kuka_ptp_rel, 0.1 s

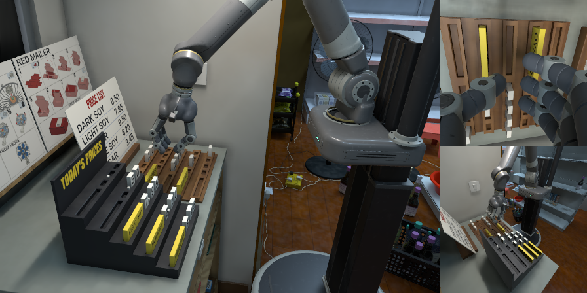R joints -10 26 -2 109 -15 39 11, 618 71 1013, 20 -3 -98, 97 -14 20, 16, tips 0 -21 176, 30 19 178, 0 19 179, -30 18 178. Torso joints 822. Base. Camera 478 1088 1541, -1 -89 -46, -100 -1 4

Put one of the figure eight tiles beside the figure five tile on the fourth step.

PTP_REL {A1 2.53, A2 -0.99, A3 0.17, A4 2.67, A5 1.03, A6 -2.11, A7 -2.12}
GRIP(16.3)
